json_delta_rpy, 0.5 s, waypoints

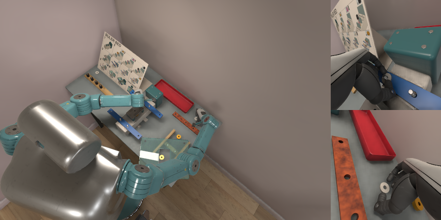R 576 -431 -5, -3 10 -99, 96 28 0, 20, tips 17 23 106, 17 71 107, 6 44 74. L 546 -56 76, 6 -14 -99, -81 -59 3, 9, tips 17 -29 107, 18 -63 109, 6 -45 63. Base. Camera 19 -303 1120, 44 7 -90, 30 -95 7

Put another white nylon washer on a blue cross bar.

{"right": {"position": {"x": -0.7, "y": 0.2, "z": -3.1}, "rotation": {"roll": 0.3, "pitch": 0.0, "yaw": -0.1}, "grip": 0.11, "thumb": {"thumb_x": 0.9, "thumb_y": 4.7, "thumb_z": 0.9}, "index": {"index_x": 0.9, "index_y": -9.8, "index_z": 0.3}, "middle": {"middle_x": 0.0, "middle_y": -0.3, "middle_z": -0.2}}, "left": {"position": {"x": 0.4, "y": -0.1, "z": -0.4}, "grip": 0.17, "thumb": {"thumb_x": -1.0, "thumb_y": 4.8, "thumb_z": 0.0}, "index": {"index_x": -1.0, "index_y": -5.9, "index_z": 0.1}, "middle": {"middle_x": 0.0, "middle_y": -0.1, "middle_z": 0.0}}, "base": {"forward": -0.1, "left": 0.1, "turn_left": 0.0}}
